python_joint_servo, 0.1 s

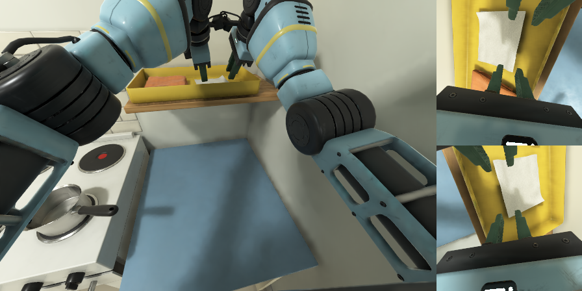R joints 112 -8 -12 37 21 -98 -82, 705 -75 1271, 48 25 -84, 84 15 52, 24. L joints 126 -6 -74 31 71 -86 -47, 694 20 1268, 53 -6 -85, -85 -13 -52, 25. Torso joints 472. Base. Head -3 40. Camera 154 -4 1402, 76 -4 -64, -5 -100 0
right.servo_j([1.962, -0.147, -0.205, 0.645, 0.374, -1.716, -1.432])
right.gripper.move(0.024)
left.servo_j([2.206, -0.109, -1.287, 0.536, 1.239, -1.497, -0.823])
left.gripper.move(0.025)
torso.move(0.472)
base.move(0.000, 0.000, 0.000)
head.move(-0.048, 0.700)

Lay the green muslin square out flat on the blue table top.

right.servo_j([1.938, -0.138, -0.205, 0.752, 0.372, -1.749, -1.415])
right.gripper.move(0.026)
left.servo_j([2.246, -0.061, -1.364, 0.638, 1.295, -1.480, -0.762])
